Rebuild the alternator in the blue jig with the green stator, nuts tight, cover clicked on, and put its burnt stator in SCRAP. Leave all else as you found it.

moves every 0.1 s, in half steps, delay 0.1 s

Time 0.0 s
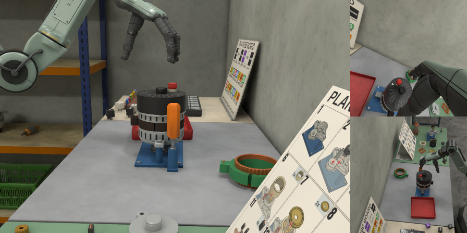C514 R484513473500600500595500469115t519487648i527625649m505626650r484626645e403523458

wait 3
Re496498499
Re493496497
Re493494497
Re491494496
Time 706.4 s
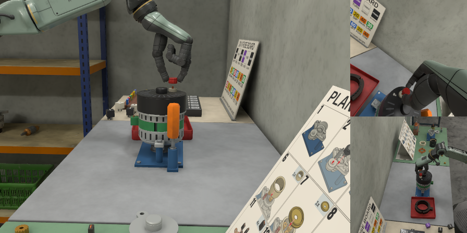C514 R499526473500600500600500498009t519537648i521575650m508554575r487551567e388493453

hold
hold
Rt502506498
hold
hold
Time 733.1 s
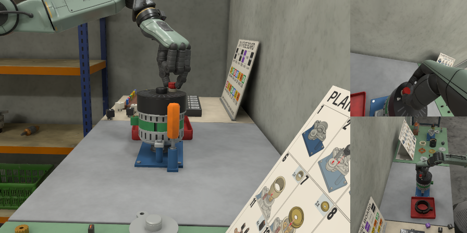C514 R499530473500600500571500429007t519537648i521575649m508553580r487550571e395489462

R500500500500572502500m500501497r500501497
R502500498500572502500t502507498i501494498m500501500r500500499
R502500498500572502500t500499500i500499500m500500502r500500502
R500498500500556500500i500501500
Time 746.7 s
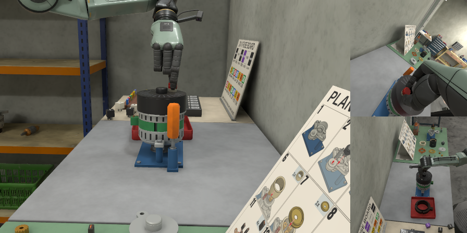C514 R499531473501600500498500400010t518536648i521576650m508552580r487550570e415475471

R500500498500498500500t501497500i500502500
R500500500500474500500t501497500i499503500
R500500500500444500500i499502500
R498500500500430500500i499502500m500500503r500499503
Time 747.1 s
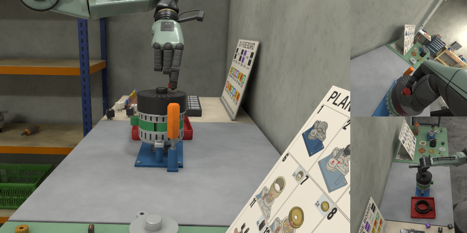C514 R499530473500600500504500400013t519533648i521578650m508552580r487550570e414476471

R498500500500428500500m500498504r500499506
R498500500500428498500m500498505r500499507
R500500498500428498500m500499504r500499505
R500500500500426498500r500500503
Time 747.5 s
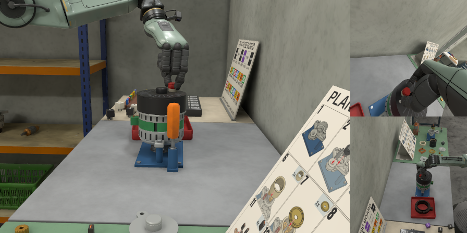C514 R499530473500600500555500417014t519532648i520580650m508550584r487549576e400486465

R500502500500428498500m500501502r500500502
R498502500500430498500m500501502
R500500500500430500500i500498500m499502503
R500500500502432500500t500504501i501494500
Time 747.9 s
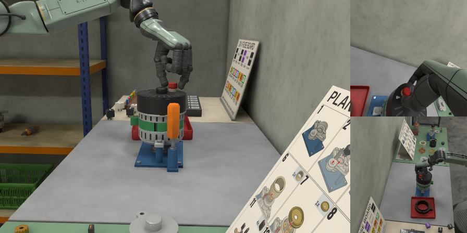C514 R499530473500600500591500458015t519532648i520580650m509551587r487548579e390492457

R500500500502436500500i501494500
R500500500502450498500t500505500
R500500500502474498500t500502499i500496499
R500500500502506500500t501507498i501491498m500500498r500500498
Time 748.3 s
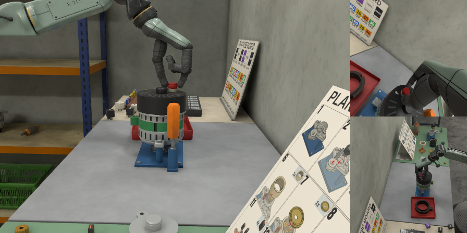C514 R499530473500600500600500503010t519535649i521576651m508552589r487548580e387493452

R500502502500540500500t501512497i502486496m500500496r500500496
R500500502500558500500t501514496i503484495
R498500502500564500500t502515496i503484495m500500496r500500496
R500500502500568500500i502485495m500500496r500500497
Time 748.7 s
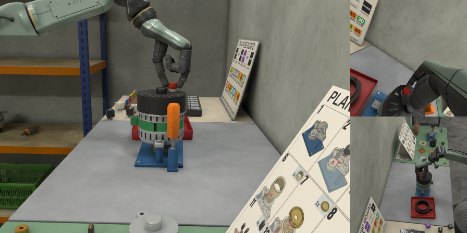C514 R499530473500600500598500482008t518537648i521574650m508553586r487548576e387493454

R500500502500570500500t504514496m500500496r500500497
R500500502500572502500t504513497i502486496m500500496r500501497
R502500502500574502500i502487496m500500496r500501497
R502500502498574502500m500500497r500501497
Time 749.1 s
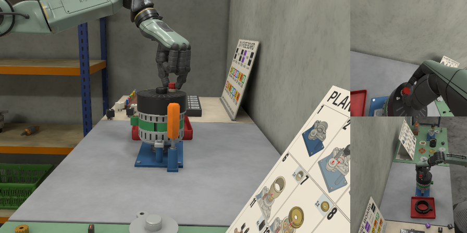C514 R499530473500600501576500435007t518537648i521574650m508553581r487549572e393490460

R502500502498574502500t504512497i502488496m500501497r500501497
R502500502500574502500t503509498i501491498r500501499
R502498502500574500500t501503499i500497499m500500501r500500501
R502498500498568500500t500499500i499500500r500499502
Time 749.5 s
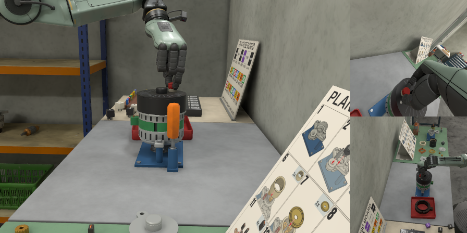C514 R499531473500600501530501405008t518536649i521574650m508554577r487550569e406482468

R502498500498542502500i500500499
R502498500500516502500t501499500i500501500
Rt501499500
Rt501497500i500502500
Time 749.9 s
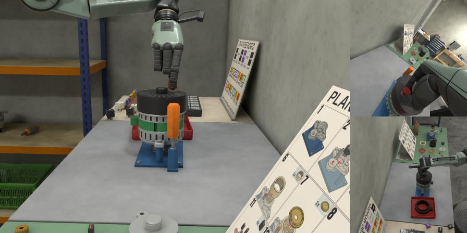C514 R499530473500600500498500400011t517535649i521576650m508553578r487549570e416475471

Rt501496500i500503500
Rt501498500i500504500m500499502r500500501
Rm500499506r500499505
R500500500500484500500i499501500r500499507
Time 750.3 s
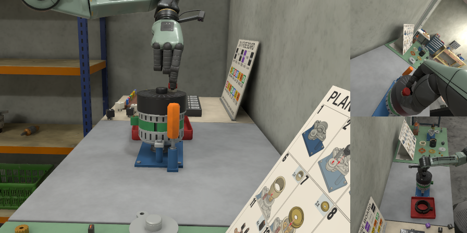C514 R499530473500600500498500400016t518531649i521579650m508553579r487549571e416474472

R500500500500458500500t501501500m500501505r500500506
R498502500500438500500m500501504r500500504
R498500500500430500500m500500503
R498500500500428498500m500500503
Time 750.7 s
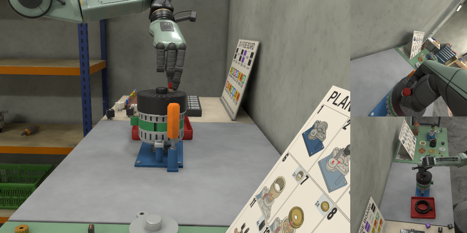C514 R499530473500600500525500403016t519532649i520581650m508553586r487548578e408480469

R498500498500428498500
R500500498500428498500m500500502r500500501
R500500500500428498500
R498500500500428500500
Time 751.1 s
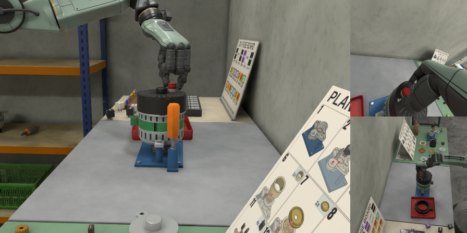C514 R499530473500600500572500431015t519532649i520581650m508552589r487548579e395489461

R500500500502430500500
R500502500502432498500t500503500i500496500
R500502500502434498500t501505500i501494500
R500500500500442498500i501494500
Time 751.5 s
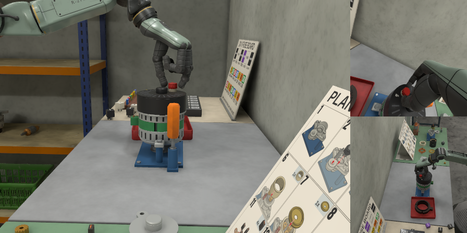C514 R499530473500600500597500478014t519533649i520580650m508552589r487548580e388493455

R500500500500464500500t500501500i500498499
R500502500502492500500t500503499i501494498m500500499r500500499
R500502500502526500500t500509497i502489496m500500497r500500497
R500500500500552500500t500514496i502485496m500500496r500500496
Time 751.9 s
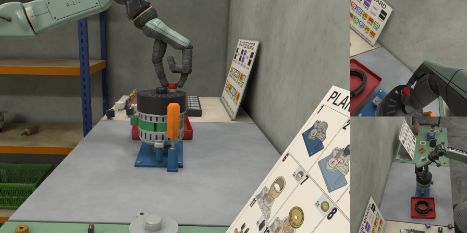C514 R499530473500600500600500505009t520536649i521576650m508552589r487548580e387493452

R500500502500564500500m500500496r500500496
R500498502500566500500t502513496i502486496m500500496r500500496
R500498500500568500500m500500496r500500497
R500500500500570500500m500500496r500500497
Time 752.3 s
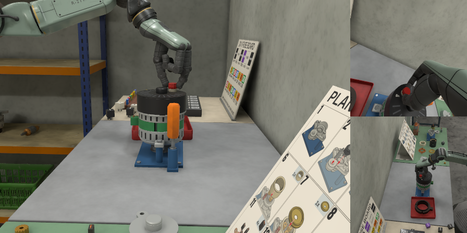C514 R499530473500600501592500462007t518537648i521574650m508552584r487548575e389492456

R500498502500572502500m500500496r500501497
R500498502498574502500
R502500502498574502500m500500497r500501497
R502498500500572502500i502487496
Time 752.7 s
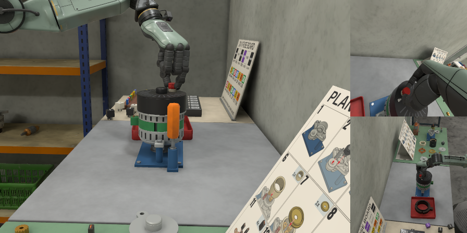C514 R499531473501600501559500419007t519537648i521574650m508553579r487549571e398487464

R500498500500572502500t502506499i501494499m500500499r500500499
R502498500500574502500t501500500i500501500m500500502r500500502
R502498500500556502500m500500502
R500498500500526502500t501499500
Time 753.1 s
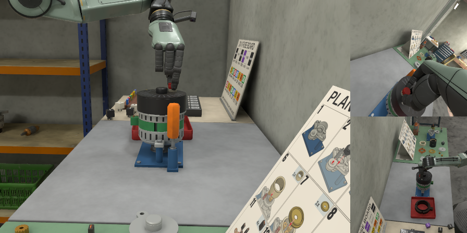C514 R499531473501600500508500400009t518536648i521575650m508553578r487549570e412477470

Rt501499500i500500499
R500500498502502500500t501498500i500501500
R500500500502482500500t501498500i499502500
R502500500500452500500t501498500
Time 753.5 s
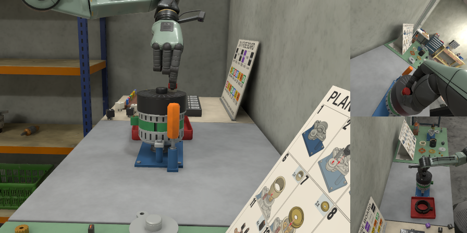C514 R499530473500600500496500400011t518534648i521576650m508553579r487550571e416474472

R498500500500434500500i499502500m500500502r500499502
R498500500500428500500i500502500m500501504r500499505
R498500500500426500500i500502500m500501505r500499506
R500500500500428498500m499501505r500500505
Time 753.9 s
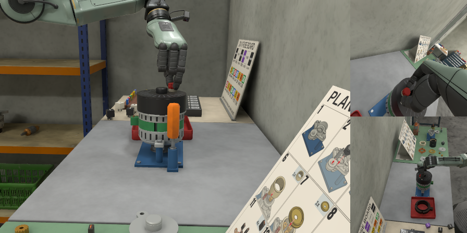C514 R499530473500600500540501408015t519532648i520579650m508553581r487549573e404483467

R500500500500428498500m499500503r500500504
R500502500500428498500m500500503
R500502498500428498500
R498500500500430498500m500500502
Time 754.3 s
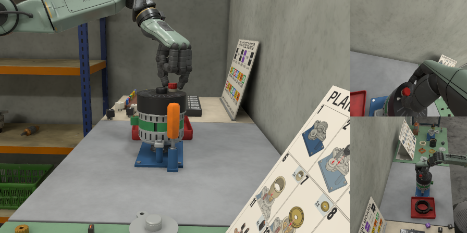C514 R499530473500600500582500443016t519532648i521580650m508553586r487548579e392490459

R498500500502432500500t500502501i500497500m500499502
R500500500502434500500t500503501i500495500
R502500500502444498500t500504500
R502500500502468498500t500505500i500496500
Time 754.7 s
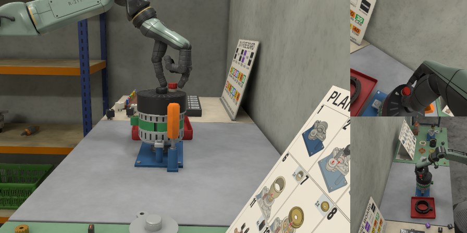C514 R499530473500600499600500492012t519534649i521578650m508552589r487548580e387493453

R500500500502496500500t501503499i501497499
R500502500500530500500t501509497i501492497m500500497r500500497
R500502502500554500500t501514496i502487496m500500496r500500496
R500500502500562500500i502487496
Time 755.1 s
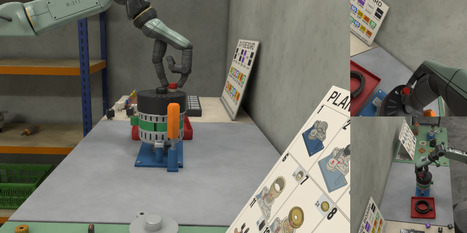C514 R499530473500600500600500496008t519536648i521575650m508552588r487548579e387493453

R500500502500566500500t503513496m500500496r500500497
R500500502500570500500i502487496m500500496r500500497
R502500500500572502500m500500496r500500497
R502498500500572502500m500500496r500500497
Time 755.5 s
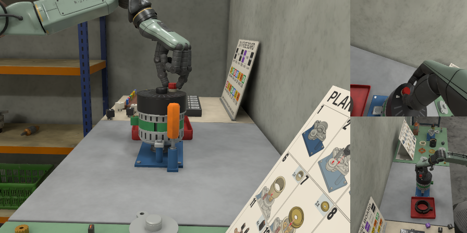C514 R499531473501600501586500449007t518537648i521575649m508552583r487549574e390491458

R502498502498574502500m500500496r500501497
R502498502498574502500
R502498500500574500500t503513497i501489497m500500498r500501498
R502498500500574500500t502506499i501495499m500501500r500500499
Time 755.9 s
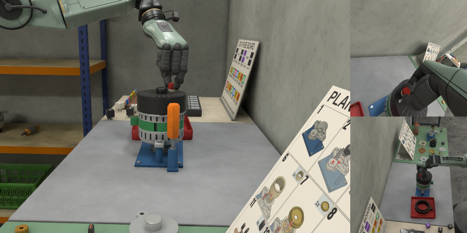C514 R499531473500600500547500412008t518537648i521574649m508553578r487549570e402485466

R502498500500572502500t501500500i501500500m500500501r500499501
R502498500500552502500t500499500i500501500
hold
R500498500500506502500t501499500i500501500m500500501
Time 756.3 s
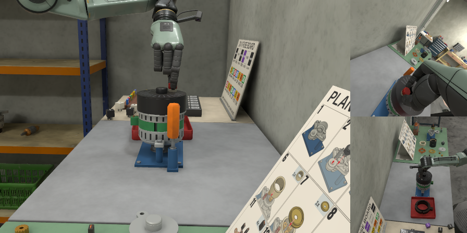C514 R499531473500600500500500400010t517535648i521576650m508553579r487549571e415475471

Ri500501500
R500500500500500500500
hold
R502500500500480500500
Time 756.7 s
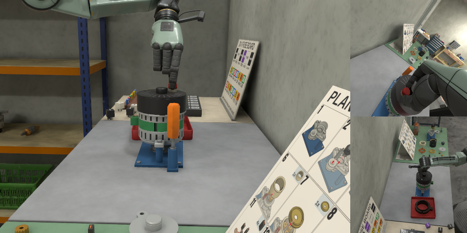C514 R499530473500600500497500400012t518534648i521577650m508553579r487549571e416474471

R500500500500452500500
R496500499500434500500t500499500i499501500m500500503r500500503
R498498498500428498500t501498500i499502500m500498504r500500506
R500500498500428498500m500498505r500500506
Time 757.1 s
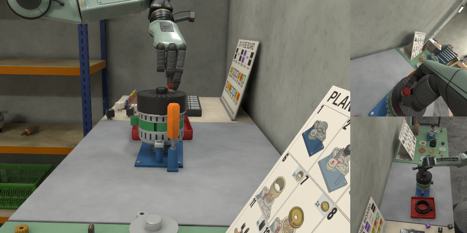C514 R499531473499600500528500404012t518534648i521577650m508553580r487549572e408481468

R500502500500428498500i500502500m500499504r500500505
R500502500500428498500
R500500500500428500500m500500503
R498500500500428500500m499501502r500500501
